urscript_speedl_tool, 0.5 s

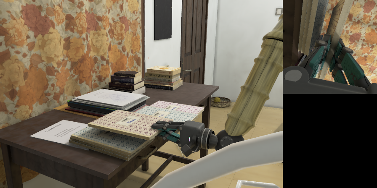R 56 350 830, -86 -1 51, 1 -100 0, 10. Base. Camera 426, 0 27 96, 100 1 0

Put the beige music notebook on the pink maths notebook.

speedl(in_tool([-0.236, 0.013, -0.023, 0.00, 0.00, 0.00]), a=5)
rq_move(255)
set_base([0.000, 0.000, 0.000])
